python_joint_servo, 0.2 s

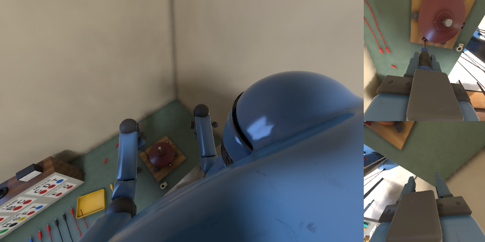R joints 31 -4 117 0 -113 -80, 352 -380 201, 0 0 -100, 75 -66 0, 52. L joints -35 22 85 0 -107 -55, 480 -62 216, 0 0 -100, -100 -1 0, 30. Torso joints 817. Base. Camera 86 -44 951, 44 -35 -83, -62 -78 0
right.servo_j([0.542, -0.074, 2.038, 0.000, -1.964, -1.397])
right.gripper.move(0.052)
left.servo_j([-0.607, 0.389, 1.486, 0.002, -1.871, -0.953])
left.gripper.move(0.030)
torso.move(0.817)
base.move(0.000, 0.000, 0.000)

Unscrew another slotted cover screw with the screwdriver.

right.servo_j([0.542, -0.073, 2.037, 0.000, -1.964, -1.397])
left.servo_j([-0.609, 0.386, 1.487, 0.001, -1.868, -0.437])
left.gripper.move(0.020)
